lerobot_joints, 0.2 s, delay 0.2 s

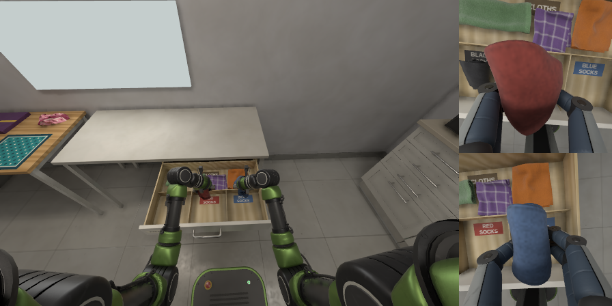R joints -8 -1 114 37 -87 97, 522 -99 861, 36 0 -93, 0 -100 0, 13, tips 0 -20 146, 12 11 147, -12 9 147. L joints -7 3 112 38 -94 102, 515 104 861, 24 0 -97, 0 -100 0, 15, tips 0 15 144, 12 -16 146, -12 -17 146. Torso joints 603. Base. Head -3 49. Camera 111 -4 1606, 66 -3 -75, -5 -100 0
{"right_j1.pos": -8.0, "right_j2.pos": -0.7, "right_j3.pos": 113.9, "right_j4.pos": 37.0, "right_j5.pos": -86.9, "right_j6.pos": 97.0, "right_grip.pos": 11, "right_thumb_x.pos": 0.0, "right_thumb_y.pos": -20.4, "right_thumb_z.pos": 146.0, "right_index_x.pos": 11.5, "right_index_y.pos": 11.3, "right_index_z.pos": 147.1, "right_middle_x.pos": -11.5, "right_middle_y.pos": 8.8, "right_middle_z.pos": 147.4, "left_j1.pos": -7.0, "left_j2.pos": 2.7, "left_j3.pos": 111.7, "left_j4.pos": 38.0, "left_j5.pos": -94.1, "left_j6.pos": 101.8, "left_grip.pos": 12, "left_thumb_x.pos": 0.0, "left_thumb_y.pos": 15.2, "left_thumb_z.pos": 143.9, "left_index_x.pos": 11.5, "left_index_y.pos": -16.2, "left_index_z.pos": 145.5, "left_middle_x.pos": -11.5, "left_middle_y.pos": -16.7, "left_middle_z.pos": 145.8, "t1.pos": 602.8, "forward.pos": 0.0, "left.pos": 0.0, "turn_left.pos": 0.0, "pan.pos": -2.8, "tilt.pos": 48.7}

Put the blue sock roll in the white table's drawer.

{"right_j1.pos": -9.7, "right_j2.pos": -3.9, "right_j3.pos": 110.7, "right_j4.pos": 36.7, "right_j5.pos": -81.3, "right_j6.pos": 94.9, "right_grip.pos": 0, "right_thumb_x.pos": 0.0, "right_thumb_y.pos": -14.4, "right_thumb_z.pos": 144.7, "right_index_x.pos": 11.5, "right_index_y.pos": 6.5, "right_index_z.pos": 145.5, "right_middle_x.pos": -11.5, "right_middle_y.pos": 4.1, "right_middle_z.pos": 145.7, "left_j1.pos": -7.1, "left_j2.pos": -0.5, "left_j3.pos": 108.7, "left_j4.pos": 37.9, "left_j5.pos": -90.4, "left_j6.pos": 99.0, "left_grip.pos": 0, "left_thumb_x.pos": 0.0, "left_thumb_y.pos": 11.1, "left_thumb_z.pos": 142.3, "left_index_x.pos": 11.5, "left_index_y.pos": -13.2, "left_index_z.pos": 144.8, "left_middle_x.pos": -11.5, "left_middle_y.pos": -13.5, "left_middle_z.pos": 144.9, "t1.pos": 602.8, "forward.pos": 0.0, "left.pos": 0.0, "turn_left.pos": 0.0, "pan.pos": -2.9, "tilt.pos": 48.8}
